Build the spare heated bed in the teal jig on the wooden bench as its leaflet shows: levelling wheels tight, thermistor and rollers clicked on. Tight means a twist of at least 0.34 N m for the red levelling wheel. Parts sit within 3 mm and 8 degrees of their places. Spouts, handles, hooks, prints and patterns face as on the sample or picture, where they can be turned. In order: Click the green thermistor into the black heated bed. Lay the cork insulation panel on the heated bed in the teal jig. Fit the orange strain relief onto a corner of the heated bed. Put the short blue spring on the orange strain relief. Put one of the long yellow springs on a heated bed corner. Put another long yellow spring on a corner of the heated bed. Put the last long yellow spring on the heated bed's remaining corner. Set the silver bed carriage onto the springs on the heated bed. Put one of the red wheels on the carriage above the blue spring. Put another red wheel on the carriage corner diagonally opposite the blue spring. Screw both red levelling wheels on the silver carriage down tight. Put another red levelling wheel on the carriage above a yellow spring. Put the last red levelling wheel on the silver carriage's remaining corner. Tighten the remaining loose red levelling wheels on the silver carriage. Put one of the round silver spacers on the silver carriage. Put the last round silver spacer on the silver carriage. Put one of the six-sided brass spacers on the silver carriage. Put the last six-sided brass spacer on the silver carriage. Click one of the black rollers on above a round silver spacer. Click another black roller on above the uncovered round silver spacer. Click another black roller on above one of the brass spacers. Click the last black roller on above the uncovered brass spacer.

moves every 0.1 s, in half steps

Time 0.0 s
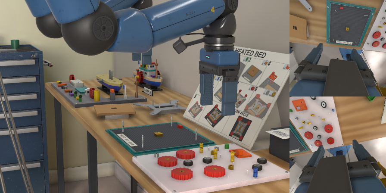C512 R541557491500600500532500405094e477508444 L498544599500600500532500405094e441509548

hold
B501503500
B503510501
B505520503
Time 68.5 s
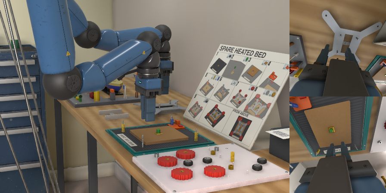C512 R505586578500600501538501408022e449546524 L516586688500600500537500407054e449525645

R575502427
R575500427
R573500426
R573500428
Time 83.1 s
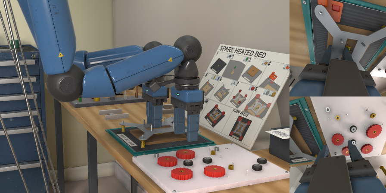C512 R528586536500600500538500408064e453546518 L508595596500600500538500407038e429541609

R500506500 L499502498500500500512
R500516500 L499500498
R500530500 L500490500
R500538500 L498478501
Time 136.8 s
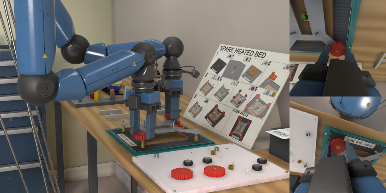C512 R499593560499600500424499565049e437546512 L523593617500600500478500598050e443535615

hold
R502500499
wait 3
R502500499499506498512 L501500502501502502511
hold
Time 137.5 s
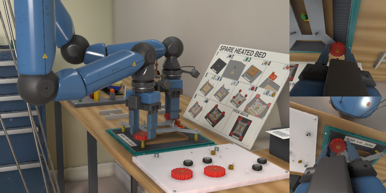C512 R499593560500600500425500566061e437546512 L523593617500600500478500598050e443535615

R500500500500502500500
hold
hold
L500500500
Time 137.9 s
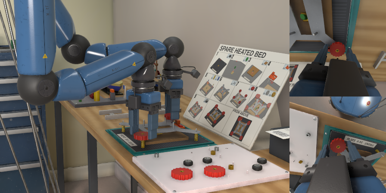C512 R499593560500600500426500567061e437546512 L523593617500600500479500598061e443535615

R500500500500478500500 L497500499500476500500
R499500498500436500500 L497500499500432500500
R499498498500410500500 L500500500502404499500
R500498500500404500500 L500498500502396499500
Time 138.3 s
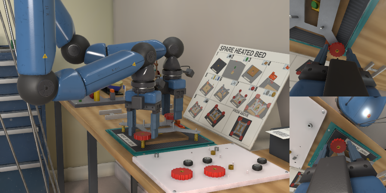C512 R499593559500600500405500531061e436546512 L523593617500600501439499579061e443535615

R500500500500402500500 L500498500499396498500
R500500500500400500500 L500500500499396498500
R498500501500400500500 L500500500500394500500
R498498501500402500500 L500498500500394500500
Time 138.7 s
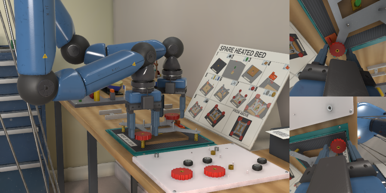C512 R499593560500600500410500457061e436546512 L523593617500600500401500510061e443535615

R500498500500402500500 L500498500500396500500
R500500500500402500500 L500500500500396500500
R500500500500402500500 L500500500500396500500
R500500500500400500500 L500500500500394500500
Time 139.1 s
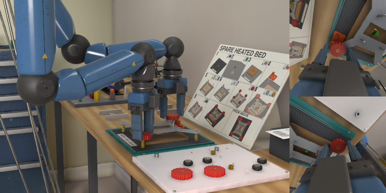C512 R499593560500600500464500407061e436546512 L523593617500600500423500436061e443535615

R500498500500402500500 L500500500500394500500
R500498500500402500500 L500500500500394500500
R500500500500402500500 L498500501500394500500
R500500500500402500500 L498500501499396498500
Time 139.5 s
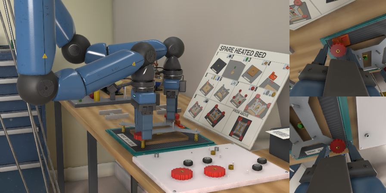C512 R499593560500600500538500407061e436546512 L523593617499600500494500400061e444535615

R500500500500400500500 L499500498499396498500
R500498500500400500500 L499498498500396500500
R500498500500424500460 L500498500500396500500
R500500500500466500460 L500500500500394500500
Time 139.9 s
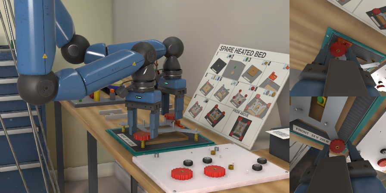C512 R499592560500600500588500453061e436546512 L523593617500600500568500426061e443535615

R499500498499492498460 L500500500500394500500
L500498500500396500500
L500498500499420498500
R501500502500500500460 L500500500499462498500
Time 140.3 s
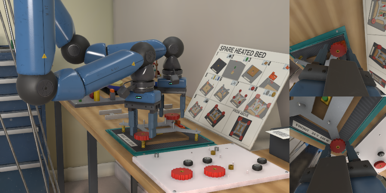C512 R499592559501600500590500456050e436546511 L523593617500600500600500491061e443535615

R501500502500500500490 L500500500500490500500
R500500500500500500490
R500500500500500500490 L500500500500500500460
L500500500500502500460
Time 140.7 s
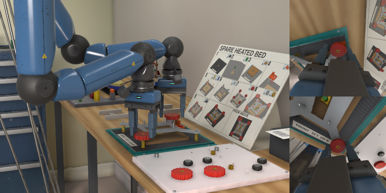C512 R499592559500600500590500456050e436546511 L523593617500600500600500496061e443535615

L500500500500502500460
L500500500500500500500
L500500500500500500460
L500500500500500500490
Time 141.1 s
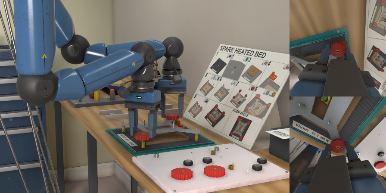C512 R499592559500600500590500457050e436546512 L523593617500600500600500495048e443535615

L500500500500500500490
L500500500500500500490
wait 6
R500500500500526500500 L500498500500542500500
R500500500500552500500 L500498500500582500500
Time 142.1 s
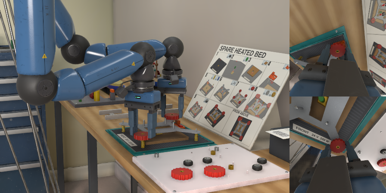C512 R499593560500600500584500445049e436546511 L523593617500600499597499476049e443535615

R502502499500564500500 L497498499501600502500
R504502499500560500500 L497498499501606502500
R504502499500542500490 L497500499500604500490
R501502497499520498490 L496500501500602500490
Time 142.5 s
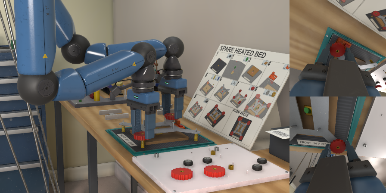C512 R499593560500600500562500422050e437546512 L523593617500600499555499417051e443535615

R501500497499508498490 L496500501501604502490
L496500501501598502490
L498500501500560500490
L499500503500524500490
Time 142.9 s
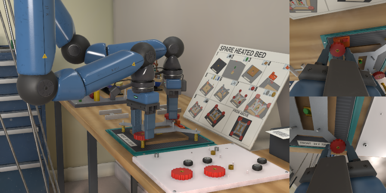C512 R499593560500600500561500421050e436546512 L523593617500600499505499400050e443535615

L499500503500508500490
hold
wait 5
R501500497500544500500 L499500503503530501500
R501500497500586500500 L499500503503556501500
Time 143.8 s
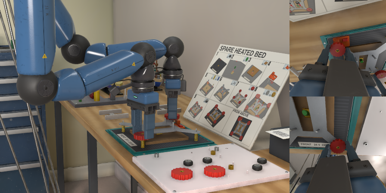C512 R499593560500600500551500414050e436546512 L523593617500600500496500400050e443535615

R502500499498600501500 L499500503500564500500
R502500499498602501500 L499500503500560500500
R500500500500604500500 L501500502500536500490
R500500500500600500500 L501500502500514500490
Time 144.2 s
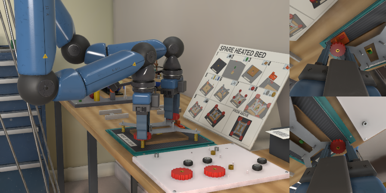C512 R499593559500600500479500402050e437546512 L523593617500600500459499409050e443535615

R500500500500602500500 L501500502500506500490
R498500501500596500500
R499500503500558500490
R501500502500522500490
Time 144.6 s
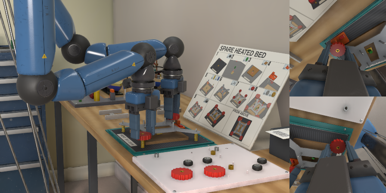C512 R499593559500600500427500432050e436546512 L523593617500600499458499409049e443535615

R503500501500506500490
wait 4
L499500503
hold
hold
R501500502499530498500 L499500503502530499500
